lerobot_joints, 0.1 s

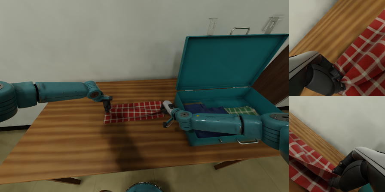R joints 69 39 -103 97 -12 -44 106, 562 -119 42, 36 21 -91, 90 17 39, 0, tips 14 37 125, 22 49 125, 3 48 126. L joints 92 36 -117 78 73 -48 56, 561 243 45, -31 -2 -95, -95 -5 31, 0, tips 15 -37 125, 22 -50 125, 4 -51 126. Torso joints 299. Base. Head 0 46. Camera 152 0 596, 70 0 -72, 0 -100 0
{"right_j1.pos": 69.0, "right_j2.pos": 38.9, "right_j3.pos": -102.9, "right_j4.pos": 97.3, "right_j5.pos": -12.2, "right_j6.pos": -43.8, "right_j7.pos": 106.3, "right_grip.pos": 0, "right_thumb_x.pos": 14.4, "right_thumb_y.pos": 37.4, "right_thumb_z.pos": 125.0, "right_index_x.pos": 21.8, "right_index_y.pos": 48.8, "right_index_z.pos": 125.2, "right_middle_x.pos": 3.5, "right_middle_y.pos": 48.3, "right_middle_z.pos": 125.7, "left_j1.pos": 92.3, "left_j2.pos": 36.4, "left_j3.pos": -116.6, "left_j4.pos": 78.4, "left_j5.pos": 73.5, "left_j6.pos": -47.7, "left_j7.pos": 56.2, "left_grip.pos": 0, "left_thumb_x.pos": 14.6, "left_thumb_y.pos": -36.9, "left_thumb_z.pos": 124.9, "left_index_x.pos": 21.8, "left_index_y.pos": -50.4, "left_index_z.pos": 125.4, "left_middle_x.pos": 4.1, "left_middle_y.pos": -51.1, "left_middle_z.pos": 125.6, "t1.pos": 298.7, "forward.pos": 0.0, "left.pos": 0.0, "turn_left.pos": 0.0, "pan.pos": 0.0, "tilt.pos": 45.7}

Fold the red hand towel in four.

{"right_j1.pos": 68.8, "right_j2.pos": 38.9, "right_j3.pos": -102.9, "right_j4.pos": 97.2, "right_j5.pos": -12.5, "right_j6.pos": -43.9, "right_j7.pos": 106.4, "right_grip.pos": 0, "right_thumb_x.pos": 16.2, "right_thumb_y.pos": 50.6, "right_thumb_z.pos": 120.5, "right_index_x.pos": 20.6, "right_index_y.pos": 40.8, "right_index_z.pos": 121.8, "right_middle_x.pos": 4.1, "right_middle_y.pos": 44.3, "right_middle_z.pos": 123.6, "left_j1.pos": 92.9, "left_j2.pos": 36.3, "left_j3.pos": -118.2, "left_j4.pos": 79.0, "left_j5.pos": 72.8, "left_j6.pos": -46.6, "left_j7.pos": 58.3, "left_grip.pos": 0, "left_thumb_x.pos": 16.4, "left_thumb_y.pos": -48.7, "left_thumb_z.pos": 121.2, "left_index_x.pos": 20.6, "left_index_y.pos": -42.7, "left_index_z.pos": 122.3, "left_middle_x.pos": 4.4, "left_middle_y.pos": -47.8, "left_middle_z.pos": 124.0, "t1.pos": 299.0, "forward.pos": -0.2, "left.pos": 0.0, "turn_left.pos": 0.0, "pan.pos": 0.0, "tilt.pos": 45.6}
